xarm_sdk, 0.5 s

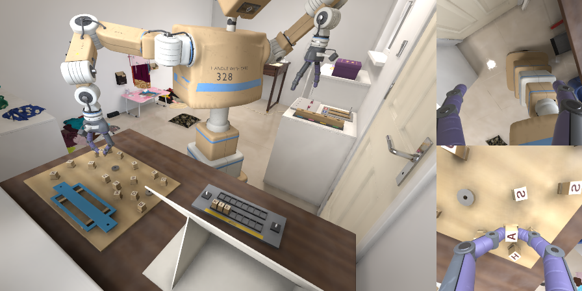R 11 -565 794, 0 0 -100, -64 -77 0, 11, tips 0 -11 145, 0 16 146. L 308 200 1090, 0 0 -100, 0 -100 0, 126, tips 0 75 146, 0 -74 147. Base. Camera 802 -574 1292, -68 50 -54, 54 84 10
right.set_servo_cartesian([10.8, -564.5, 793.6, 179.9, -0.2, -39.6])
right.set_gripper_position(74)
right.move_thumb(0.0, -11.1, 144.8)
right.move_index(0.0, 16.4, 146.0)
left.set_servo_cartesian([308.0, 200.3, 1089.7, -179.9, 0.0, 0.0])
left.set_gripper_position(850)
left.move_thumb(0.0, 74.6, 146.0)
left.move_index(0.0, -74.0, 146.6)
base.move(0.0, 0.0, 0.0)

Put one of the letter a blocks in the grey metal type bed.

right.set_servo_cartesian([101.0, -506.8, 814.0, 179.9, 0.1, -60.3])
right.set_gripper_position(0)
right.move_thumb(0.0, 15.9, 128.8)
right.move_index(0.0, -26.6, 118.1)
left.set_servo_cartesian([308.2, 200.3, 1089.6, -180.0, -0.1, 0.0])
